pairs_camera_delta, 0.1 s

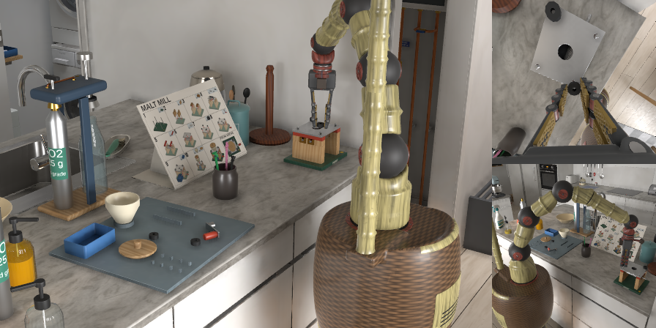R 259 -149 2632, 0 93 35, 99 5 -13, 26. Base. Camera 990, 0 -93 -36

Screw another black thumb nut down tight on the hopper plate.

position x=+3 y=+4 z=+6 rotation rx=+0.4 ry=-0.1 rz=-0.3 grip=-10 | base forward=+0 left=+0 turn_left=+0.0
